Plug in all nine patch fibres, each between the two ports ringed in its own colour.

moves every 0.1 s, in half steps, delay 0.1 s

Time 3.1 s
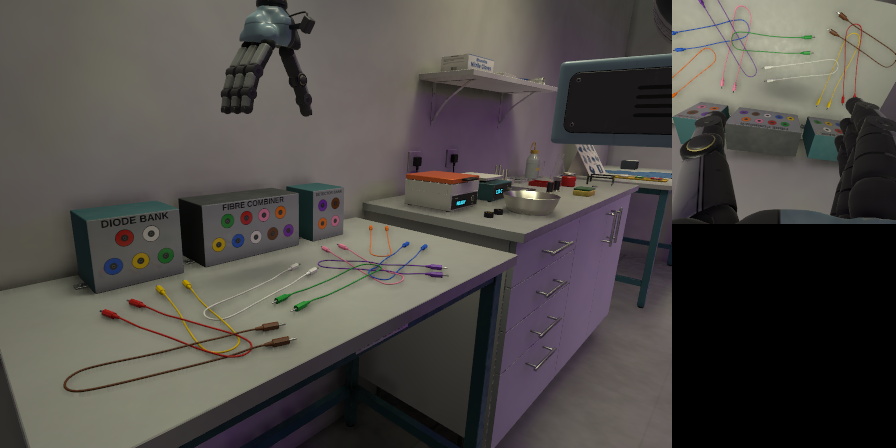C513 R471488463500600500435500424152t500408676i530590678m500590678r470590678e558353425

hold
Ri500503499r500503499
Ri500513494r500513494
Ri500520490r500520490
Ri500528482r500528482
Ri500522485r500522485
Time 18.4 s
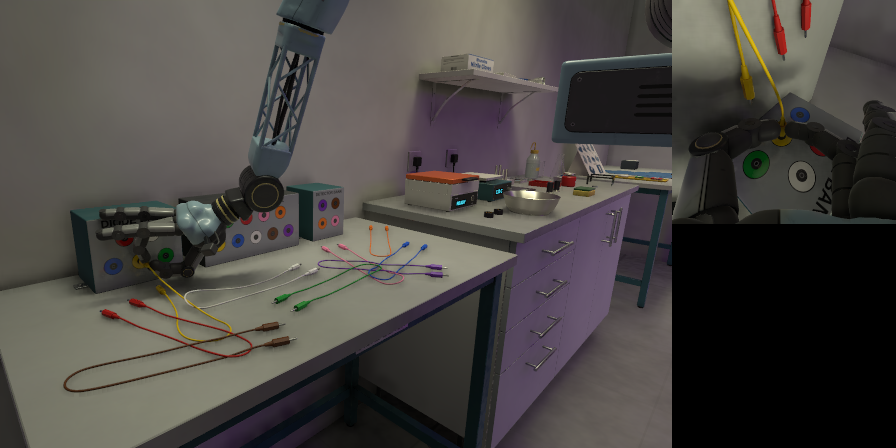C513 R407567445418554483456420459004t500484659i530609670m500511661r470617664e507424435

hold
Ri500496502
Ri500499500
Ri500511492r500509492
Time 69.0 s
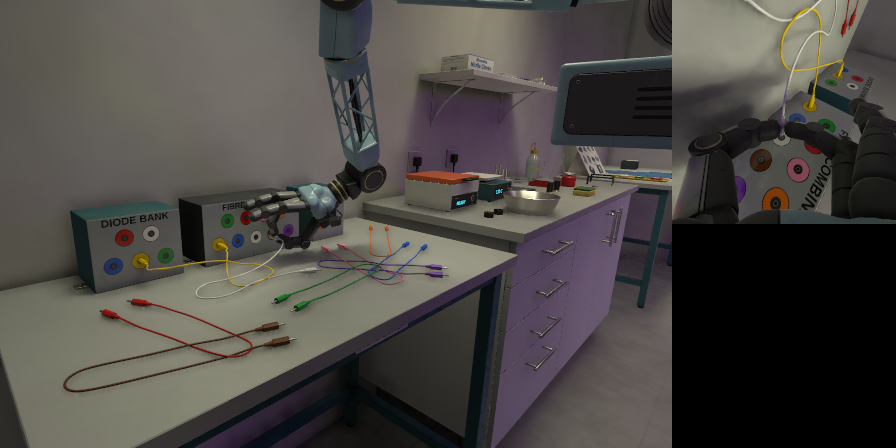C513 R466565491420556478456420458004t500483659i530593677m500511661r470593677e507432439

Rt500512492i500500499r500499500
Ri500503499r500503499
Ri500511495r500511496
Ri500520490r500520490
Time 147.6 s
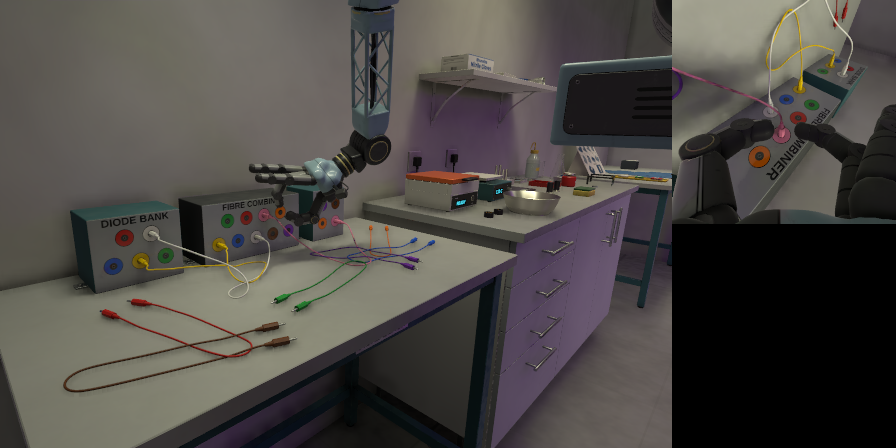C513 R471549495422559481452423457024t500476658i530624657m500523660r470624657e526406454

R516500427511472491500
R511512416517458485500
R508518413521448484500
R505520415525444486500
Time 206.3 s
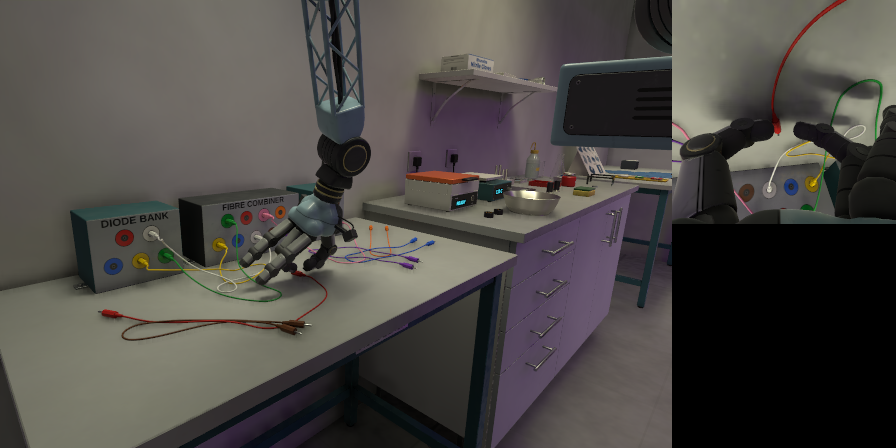C513 R484575460467594512431485429023t500476658i530624657m500522660r470624657e503406402

R489500509518496505500
hold
R500500503
hold
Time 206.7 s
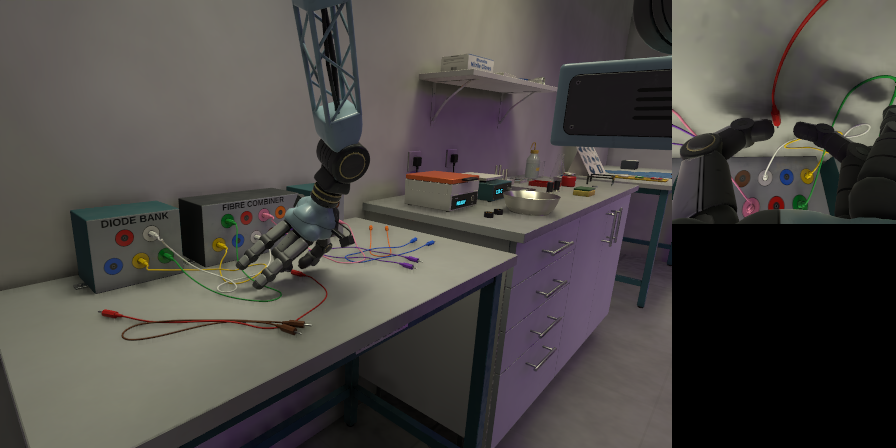C513 R481575463464590523434492425023t500476658i530624657m500522660r470624657e499412389

hold
hold
R507502502500498500500
R511506504500496500500
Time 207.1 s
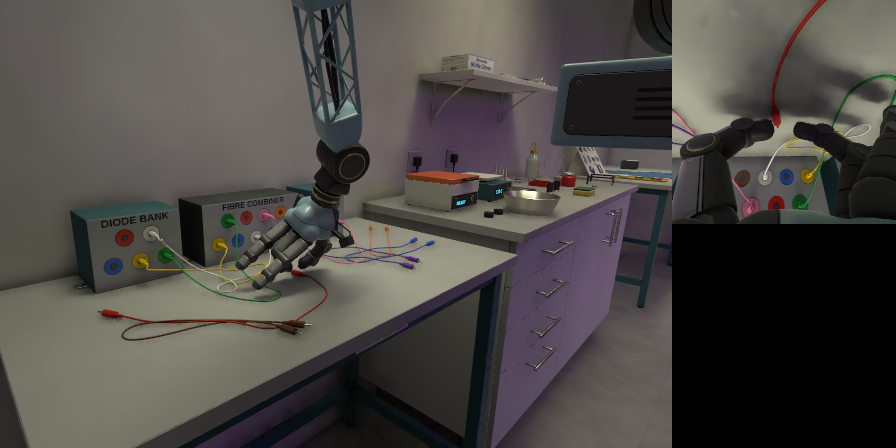C513 R481575463464590523434492425023t500476658i530624657m500522660r470624657e499412388

R513508502502496499500
R511508504502496499500
R507510502
R501514502
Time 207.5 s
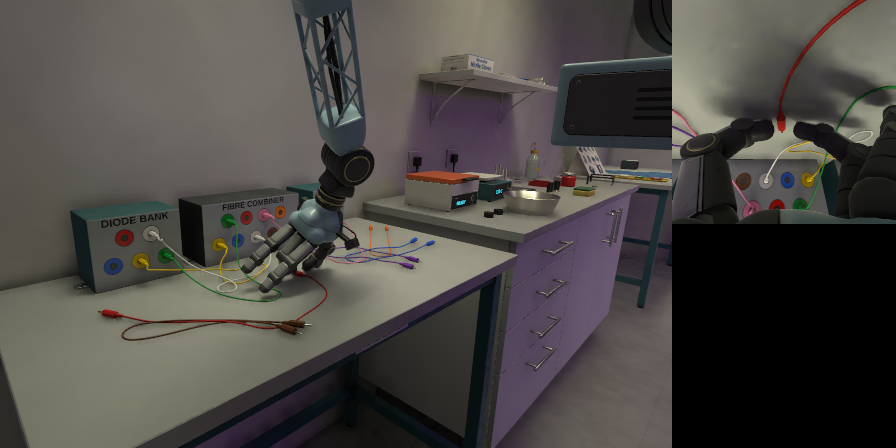C513 R483576463464590523436494423023t500476658i530624657m500522660r470624657e498415388

R500514500
R500510500
hold
R500502500
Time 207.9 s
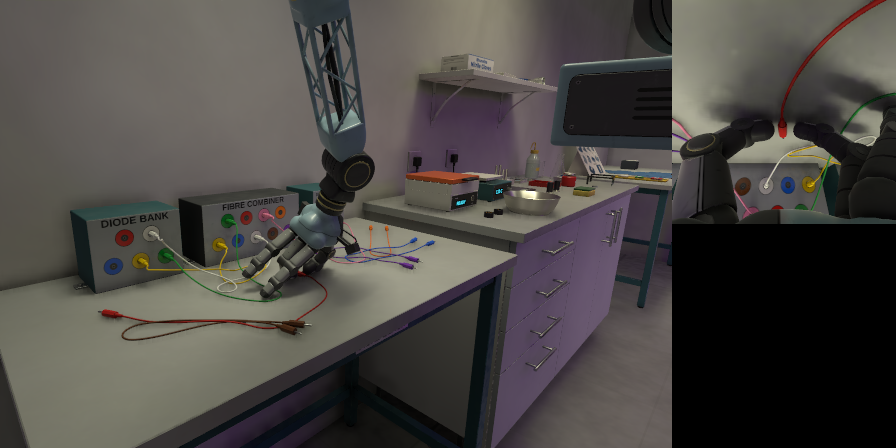C513 R483579463464590523436494423022t500476658i530624657m500522660r470624657e498417388

hold
hold
R497500503498500501500t500503501m500496500
R494500502t500505501m500495500
Rt500505500m500495500
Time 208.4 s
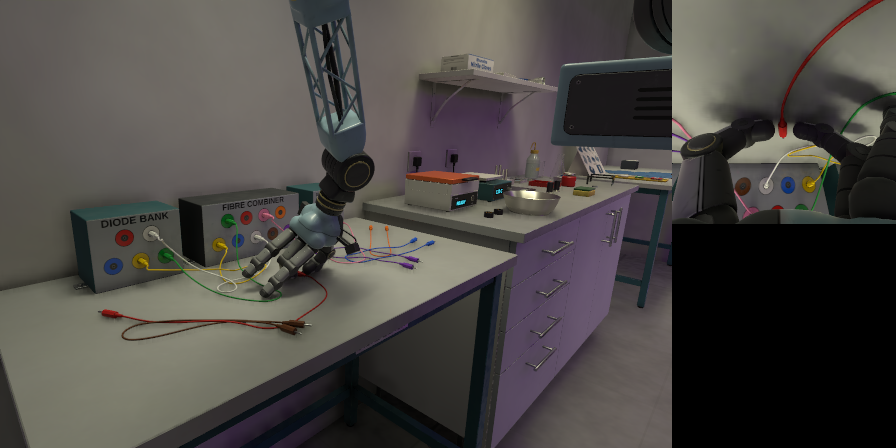C513 R483579464463590522436493423020t500477658i530624657m500520660r470624657e498417389

R500502500t500504500m500495500
Rt500503500m500495500
Rt500503500m500495500
Rt500503500m500495500
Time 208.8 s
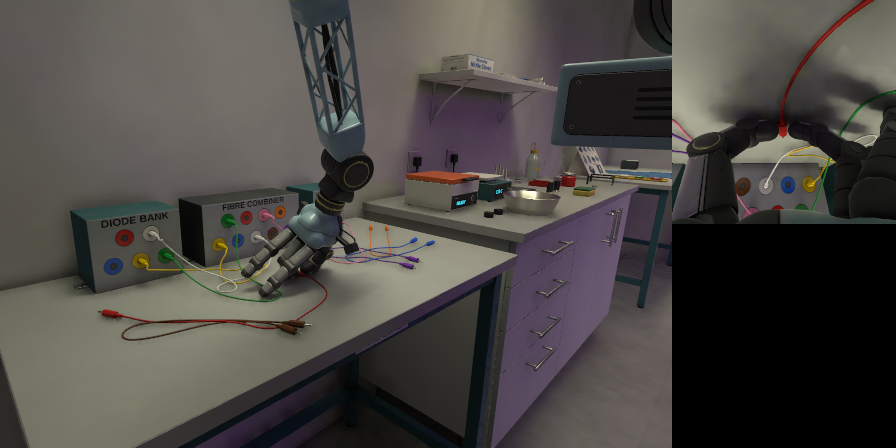C513 R483579464463590522436493423010t500481658i530624657m500515660r470624657e498417389

Rt500503500m500495500
Rt500502499i500499501m500495497r500499501
Ri500497503r500497503
Rt500503498i500496504m500494496r500496504
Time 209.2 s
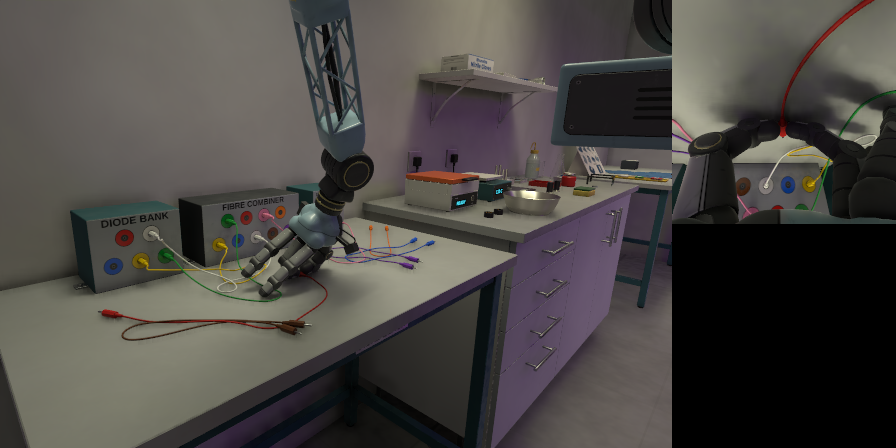C513 R483579464463590522436493423005t500483658i530624657m500512661r470624657e498417389

Ri500495504r500495504
Rt500503499i500497502m500495498r500496503
hold
Rt500504499i500496503m500493497r500498502
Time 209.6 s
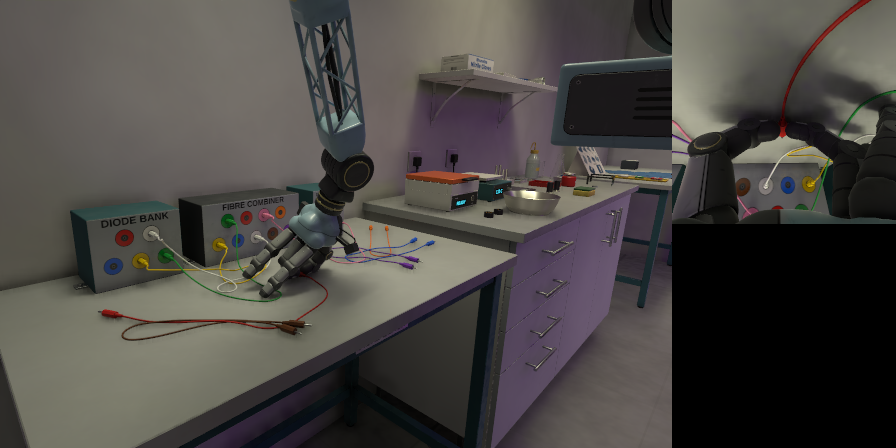C513 R483579464463590522436493423005t500483657i530621660m500512660r470619662e498417389

Ri500495504
R498500501
hold
R498496501t500505497i500495504m500491495
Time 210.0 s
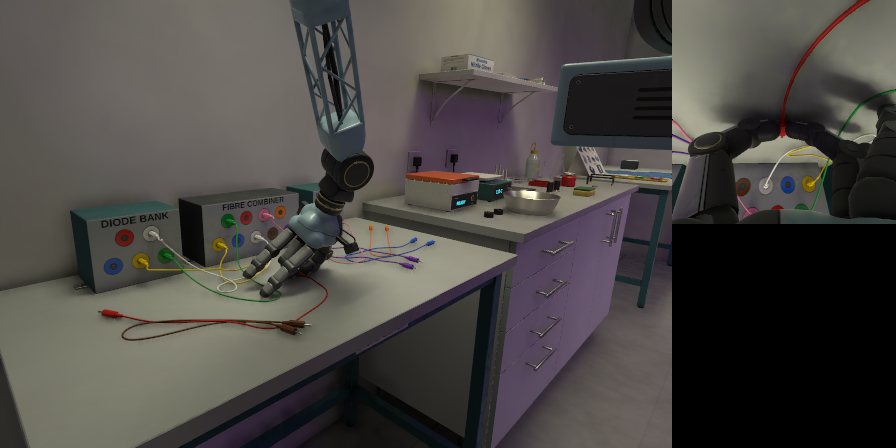C513 R482579464463590522436492423005t500483658i530620661m500512660r470617663e498417390

R500484503e505486496
R497466505498500501500t500506497i500495504m500490495r500499500e511468504
R488452511492502507500t500507496i500495503m500489494r500498501
R480444517482504513500i500494504m500488494r500496503e531438569
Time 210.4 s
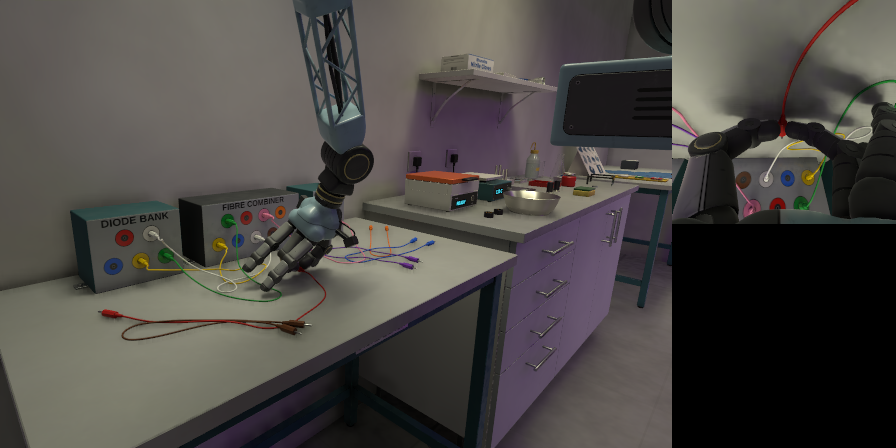C513 R482574464462590521437491423004t500483658i530615665m500511660r470616664e499414390

R474442525469504525500t500508496i500493505m500487493r500492505e530456588
R470442529457504535500t500508495i500494504r500492505e519490585
R470450529452504539500t500509495i500495503m500486492r500494504e514512592
R471458528452504539500m500485491r500496502e521514612
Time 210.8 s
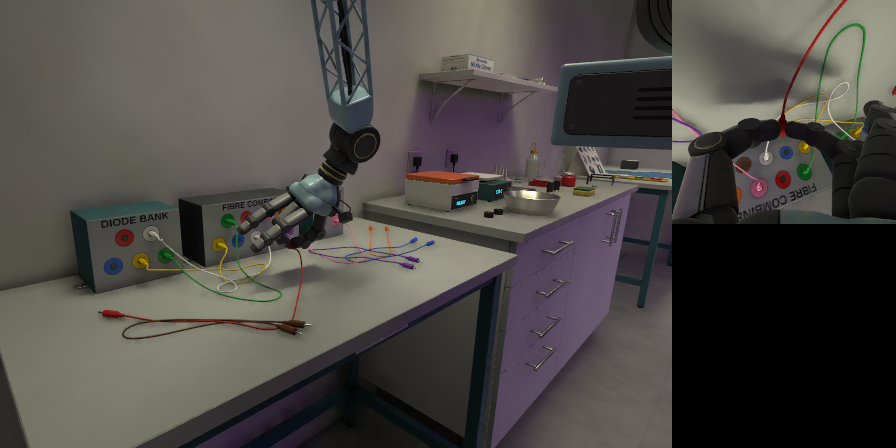C513 R476562469446584502438462431004t500483658i530608670m500511661r470608669e504405404

R471462531453506541500t500510494r500498501e531518630
R474468531455506542500i500501499m500484490r500499500e535530634
R474476528456504541500t500511494i500502499m500483490r500502499e537546630
R474484528459504538500t500511493i500503499m500483489e536558620
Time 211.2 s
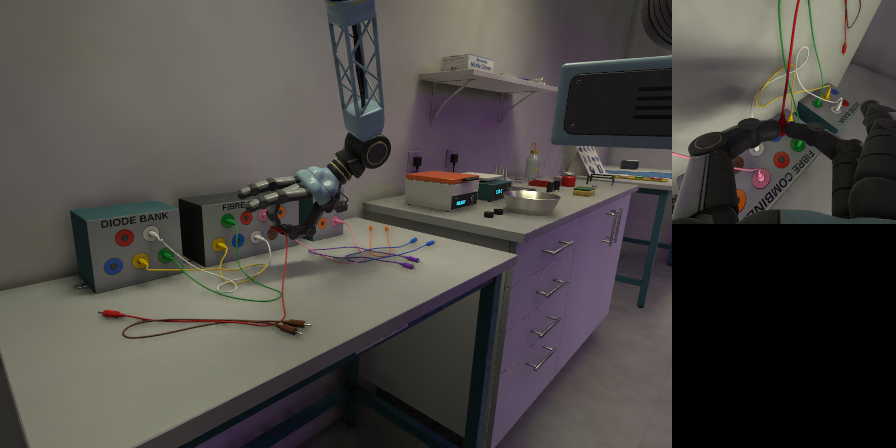C513 R469554474424563481452427451004t500483658i530606670m500511661r470606670e509409428

R474492528468502533500t500512493i500502499m500482489e529558594
R477500525480502523500m500481488e519550564
R479506521489500512500e508536533
R485508516t500513492i500499500m500480487r500499501e502520514
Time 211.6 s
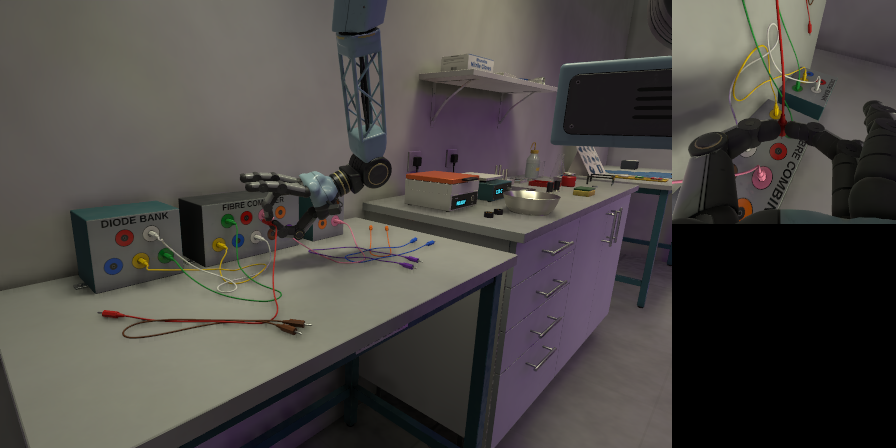C513 R464553479414543472467411468004t500484658i530608669m500511661r470608669e515419446

R492508509i500498501m500479486
Ri500495503r500495503
R498502501t500511493i500493504m500483489r500493504
Ri500492504r500493504
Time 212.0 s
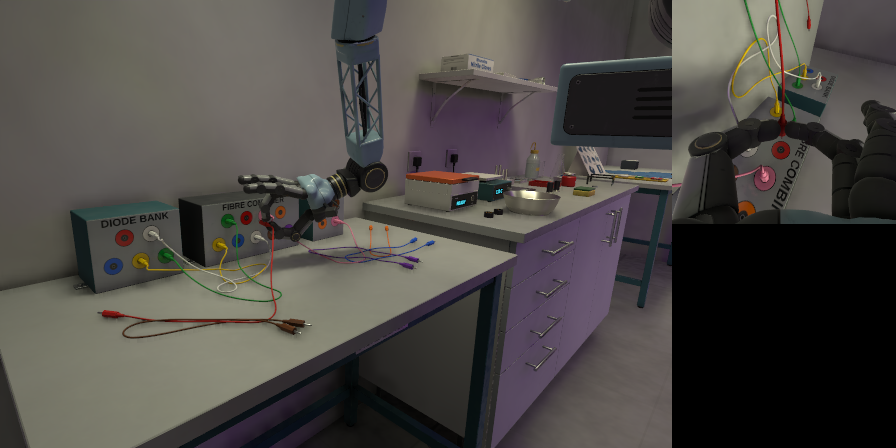C513 R462554481414541471468411469004t500483658i530605671m500511661r470606671e515422449

R500500500i500492504r500493503
Ri500494503r500495503
Rr500495502
hold
